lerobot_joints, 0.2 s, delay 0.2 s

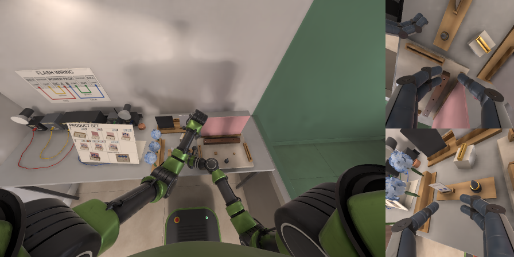R joints -19 -14 102 76 -47 60, 483 34 878, 62 44 -65, 13 -87 -47, 40, tips 0 -29 145, 12 27 147, -12 27 147. L joints -31 28 79 -26 -82 -130, 603 -55 937, -6 -7 -100, 94 33 -8, 29, tips 0 24 146, 12 -22 146, -12 -22 146. Torso joints 672. Base. Camera 107 -5 1669, 60 -4 -80, -6 -100 0
{"right_j1.pos": -19.4, "right_j2.pos": -13.8, "right_j3.pos": 101.7, "right_j4.pos": 76.5, "right_j5.pos": -47.5, "right_j6.pos": 60.1, "right_grip.pos": 32, "right_thumb_x.pos": 0.0, "right_thumb_y.pos": -29.4, "right_thumb_z.pos": 145.3, "right_index_x.pos": 11.5, "right_index_y.pos": 27.4, "right_index_z.pos": 147.0, "right_middle_x.pos": -11.5, "right_middle_y.pos": 27.5, "right_middle_z.pos": 147.0, "left_j1.pos": -31.2, "left_j2.pos": 28.0, "left_j3.pos": 79.2, "left_j4.pos": -25.6, "left_j5.pos": -82.2, "left_j6.pos": -130.3, "left_grip.pos": 23, "left_thumb_x.pos": 0.0, "left_thumb_y.pos": 23.5, "left_thumb_z.pos": 145.5, "left_index_x.pos": 11.5, "left_index_y.pos": -22.4, "left_index_z.pos": 146.2, "left_middle_x.pos": -11.5, "left_middle_y.pos": -22.1, "left_middle_z.pos": 146.3, "t1.pos": 671.8, "forward.pos": 0.0, "left.pos": 0.0, "turn_left.pos": 0.0}

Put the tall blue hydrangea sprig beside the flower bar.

{"right_j1.pos": -20.7, "right_j2.pos": -13.4, "right_j3.pos": 99.9, "right_j4.pos": 79.3, "right_j5.pos": -49.4, "right_j6.pos": 52.4, "right_grip.pos": 24, "right_thumb_x.pos": 0.0, "right_thumb_y.pos": -24.4, "right_thumb_z.pos": 145.3, "right_index_x.pos": 11.5, "right_index_y.pos": 22.4, "right_index_z.pos": 146.0, "right_middle_x.pos": -11.5, "right_middle_y.pos": 22.5, "right_middle_z.pos": 146.0, "left_j1.pos": -31.3, "left_j2.pos": 28.0, "left_j3.pos": 79.1, "left_j4.pos": -25.6, "left_j5.pos": -82.1, "left_j6.pos": -130.2, "left_grip.pos": 23, "left_thumb_x.pos": 0.0, "left_thumb_y.pos": 23.6, "left_thumb_z.pos": 145.5, "left_index_x.pos": 11.5, "left_index_y.pos": -22.6, "left_index_z.pos": 146.1, "left_middle_x.pos": -11.5, "left_middle_y.pos": -22.2, "left_middle_z.pos": 146.2, "t1.pos": 671.8, "forward.pos": -0.1, "left.pos": 0.0, "turn_left.pos": 0.0}
